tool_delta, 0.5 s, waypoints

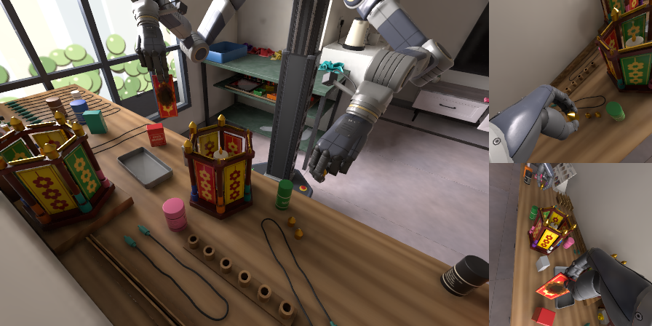R -238 254 700, 0 100 0, 30 0 -95, 0, tips 15 39 123, 23 50 125, 6 51 125, -10 43 56, -22 42 51. L 189 340 384, 0 100 0, 73 0 68, 10, tips 15 -33 124, 24 -58 125, 6 -58 125, -10 -41 57, -22 -41 52. Base. Camera 1307, 3 64 77, 100 -4 0

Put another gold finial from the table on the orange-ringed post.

R499500500t508549464i490467477m497472478r500500500l501499501 L585421463500500491490t500490497i499504499m500505498r499497498l500500500 B500500500
